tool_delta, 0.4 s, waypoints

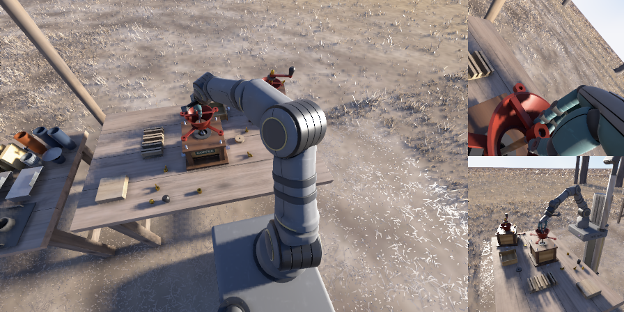R -143 482 563, -4 100 6, -43 -7 90, 15, tips 12 26 105, 19 54 108, 3 54 107. Base. Head -11 54. Camera 1525, 0 81 58, 100 0 0

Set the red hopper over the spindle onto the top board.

R500500503500500500485t504526489i498482494m501491496 B500500500 E500499
